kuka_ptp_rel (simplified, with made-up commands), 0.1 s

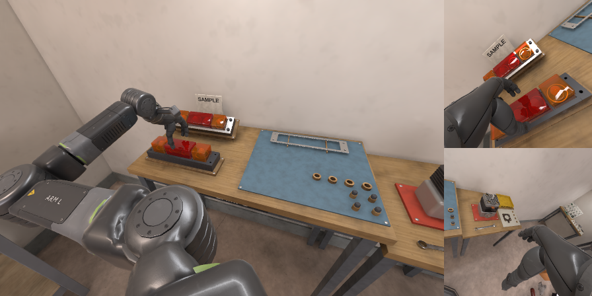R joints 122 26 -70 102 -95 107 -106, 431 -58 338, 0 0 -100, 100 0 0, 96, tips 15 -12 123, 21 106 124, 4 106 125, -13 107 122, -28 104 102. L joints 102 144 -82 109 81 -66 12, 89 687 103, 1 0 -100, -68 -74 -1, 68, tips 14 -5 124, 23 -88 125, 6 -88 125, -10 -42 58, -22 -41 53. Torso joints 247. Base. Head 69 36. Camera 62 84 485, 25 76 -60, 93 -36 -7

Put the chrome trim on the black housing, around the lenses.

L: PTP_REL {A1 -0.10, A2 0.03, A3 0.20, A4 0.05, A5 0.12, A6 -0.11, A7 0.01}
L: GRIP(67.7)
L: SET_index({index_x 0.0, index_y 1.2, index_z 0.0})
L: SET_middle({middle_x 0.0, middle_y 0.9, middle_z 0.0})
L: SET_little({little_x -0.1, little_y -0.4, little_z -1.3})
